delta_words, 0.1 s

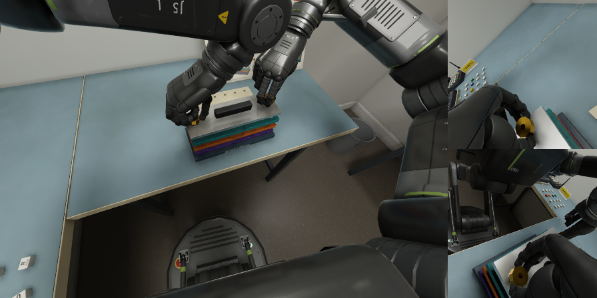R 134 275 312, 0 100 0, -64 0 -77, 25, tips 15 25 125, 24 66 125, 7 65 125, -9 40 66, -21 39 59. L -61 277 237, -1 100 0, 97 1 25, 26, tips 15 -25 125, 24 -65 126, 6 -67 125, -10 -40 66, -21 -39 60. Base. Camera 399, 4 87 48, 100 -4 0

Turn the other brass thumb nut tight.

R right 0 cw 11 close 17t502522494i498491498m499492497r500500497l500500498 L right 1 down 1 away 1 cw 12 close 18t501479494i499509497m500509497r500500498l500500497 B500500500
